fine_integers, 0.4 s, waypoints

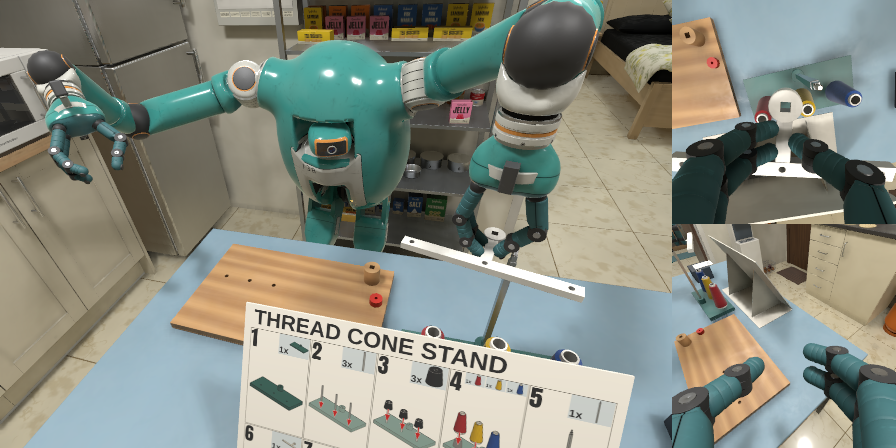R 555 -264 1128, 48 69 -53, 82 -57 0, 34, tips 0 -26 146, 12 25 147, -12 25 147. L 564 384 1099, 0 0 -100, 21 98 0, 8, tips 0 13 144, 12 -13 146, -12 -12 146. Base. Camera 962 313 1409, -75 -27 -60, -30 95 -4
55524,-26395,112773,-21412,-11255,-11812,3413,0,-2633,14589,1151,2500,14654,-1152,2481,14657,56430,38362,109897,3335,31211,-34,795,0,1251,14437,1152,-1260,14580,-1152,-1248,14608,0,0,0

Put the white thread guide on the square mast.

55555,-26413,112723,-21412,-11252,-11803,3417,0,-2629,14595,1152,2460,14691,-1152,2507,14691,58071,42806,109432,-939,31311,82,0,0,-964,13254,1152,503,13821,-1151,550,13788,-2,0,0
